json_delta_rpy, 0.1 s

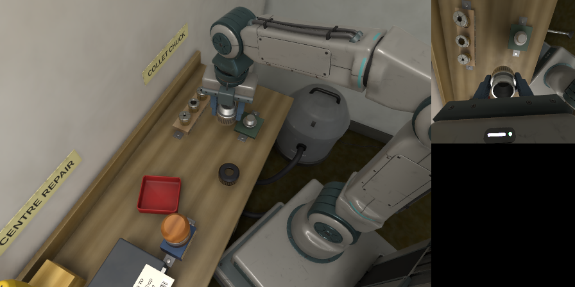R 394 53 137, 0 0 -100, -82 -58 0, 49. Camera 94 375 695, 38 -37 -85, -66 -75 3

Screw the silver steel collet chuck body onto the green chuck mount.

{"arm": {"position": {"x": -1.8, "y": -21.6, "z": -1.0}, "rotation": {"roll": -0.2, "pitch": -0.1, "yaw": 7.2}, "grip": 0.36}}
